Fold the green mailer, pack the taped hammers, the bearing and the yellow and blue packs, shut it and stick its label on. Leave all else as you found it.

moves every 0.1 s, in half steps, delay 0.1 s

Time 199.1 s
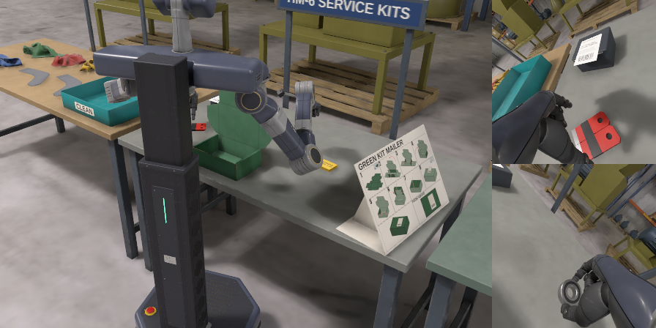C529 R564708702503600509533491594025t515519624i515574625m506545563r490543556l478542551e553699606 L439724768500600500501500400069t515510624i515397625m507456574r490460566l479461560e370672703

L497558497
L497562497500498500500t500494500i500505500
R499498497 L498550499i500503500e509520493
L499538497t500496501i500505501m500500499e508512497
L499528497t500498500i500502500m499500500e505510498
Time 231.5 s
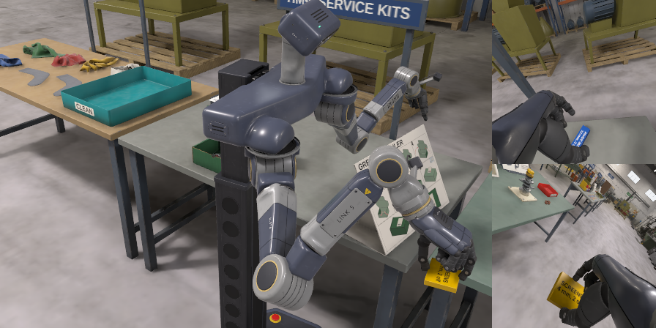C529 R596656418508600496587491451034t515513624i515578625m506545562r490543556l478542551e520666420 L681692686539592493470505405039t515490624i515416626m506456574r490460566l479461560e597691631

L509590536496452494500e510512480
L505594526497452492500e513514477
L500596515497450492500e515514474
L499590508499454493500e516510476
L499556502500472496500
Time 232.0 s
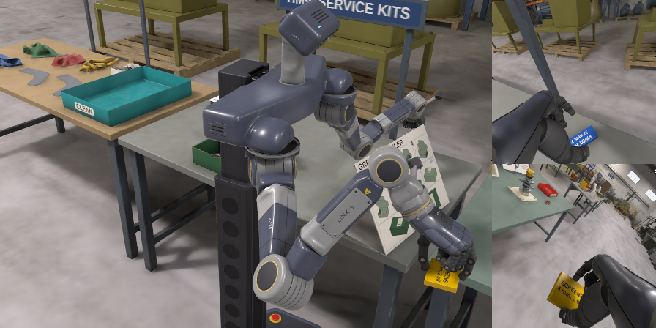C529 R596656418508600496587491451034t515513624i515578625m506545562r490543556l478542551e520666420 L683714696544589506512501401039t515490624i515416626m506456574r490460566l479461560e600695626

hold
L498498499
hold
hold
hold
